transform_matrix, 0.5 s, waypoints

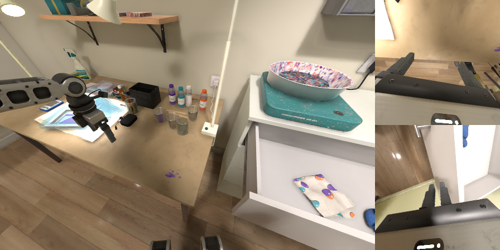R -74 -681 916, 38 -17 -91, 83 -37 42, 13. L 487 317 901, 0 0 -100, -56 -83 0, 110. Base. Camera 122 -5 1280, 72 -5 -70, -7 -100 0
right matrix: 0.405 0.829 0.384 -0.074 0.914 -0.369 -0.168 -0.681 0.003 0.419 -0.908 0.916; gripper: 0.013
left matrix: 0.830 -0.557 -0.004 0.487 -0.557 -0.830 -0.001 0.317 -0.002 0.003 -1.000 0.901; gripper: 0.110
base: 0.000 0.000 0.000

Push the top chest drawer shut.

right matrix: 0.406 0.760 0.508 -0.003 0.914 -0.337 -0.226 -0.712 0.000 0.556 -0.831 0.897
left matrix: 0.830 -0.557 -0.004 0.487 -0.557 -0.830 -0.001 0.316 -0.003 0.003 -1.000 0.901
base: 0.000 0.000 -0.001
